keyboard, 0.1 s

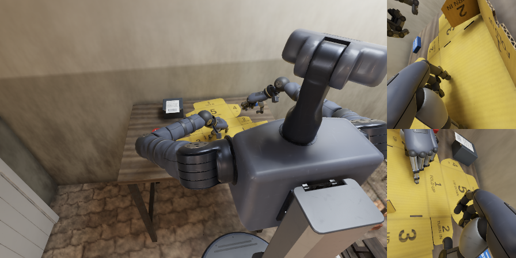R 286 783 945, -7 100 2, -95 -7 31, 29, tips 16 16 107, 16 77 108, 6 43 74, -10 40 66, -22 39 59. L 104 858 854, -10 97 21, -87 2 -50, 63, tips 12 7 122, 15 -97 126, 6 -44 74, -10 -40 66, -22 -39 60. Base. Camera 873, -3 69 73, 100 4 0

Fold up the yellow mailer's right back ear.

R> d3 f2 w11 q4 x1 L> x1
